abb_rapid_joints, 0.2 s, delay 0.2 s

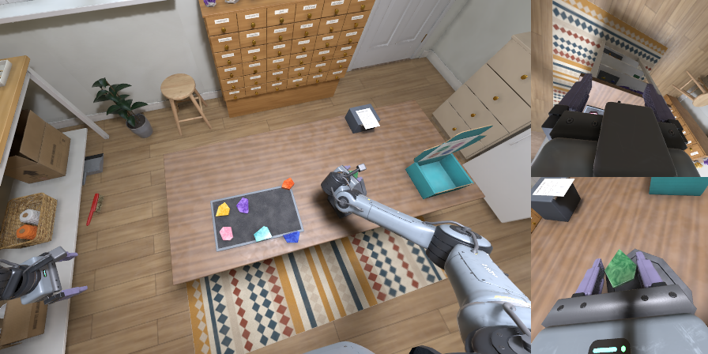R joints 23 43 -63 78 26 -80 -86, 496 -466 944, 30 -73 -61, -92 -39 1, 57. L joints -17 106 -20 110 -44 3 -142, 337 525 1094, 10 -5 -99, 95 31 8, 94. Torso joints 727. Head -13 66. Camera 218 -14 1757, 40 -9 -91, -23 -97 0
T_ROB_R: MoveAbsJ [22.7,42.5,-62.6,78.2,26.4,-80.0,-85.6], vmax, fine, tool0;
T_ROB_R: g_MoveTo 56.7;
T_ROB_L: MoveAbsJ [-16.7,105.7,-20.1,110.1,-43.9,3.1,-141.5], vmax, fine, tool0;
T_ROB_L: g_MoveTo 94.0;
Set_torso [727.4];
Set_head [-13.4,66.0];

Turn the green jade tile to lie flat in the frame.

T_ROB_R: MoveAbsJ [24.4,34.7,-58.1,68.3,27.4,-87.2,-81.5], vmax, fine, tool0;
T_ROB_R: g_MoveTo 47.2;
